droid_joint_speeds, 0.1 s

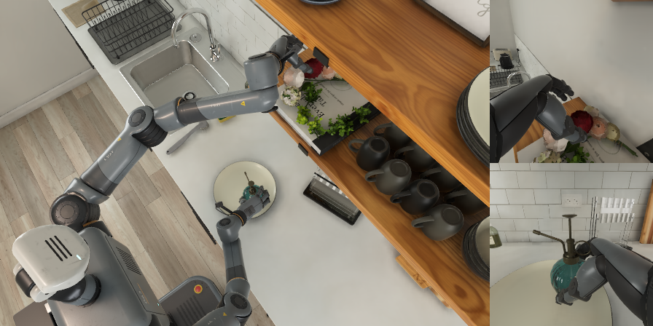R joints 43 6 -91 49 -38 -44 164, 590 148 987, 42 55 -72, 91 -32 28, 75, tips 17 2 125, 28 93 126, 6 93 125, -17 91 121. L joints 93 40 -60 60 39 -81 123, 827 195 1587, 70 -24 -67, -33 -94 0, 77, tips 17 0 124, 28 -94 125, 6 -94 125, -17 -94 121. Torso joints 934. Camera 317 -306 2348, 22 39 -89, 81 -59 -6

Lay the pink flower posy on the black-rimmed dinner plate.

[0.00, 0.01, 0.00, 0.02, 0.00, -0.01, -0.01, 0.37, 0.000, 0.000, 0.000, 0.000, 0.000, 0.000, 0.000, 0.000, 0.000, 0.000, 0.000, 0.000, 0.00, 0.01, 0.00, 0.03, 0.00, -0.02, 0.01, 0.19, 0.000, 0.000, 0.000, 0.000, 0.000, 0.000, 0.000, 0.000, 0.000, 0.000, 0.000, 0.000, 0.000]
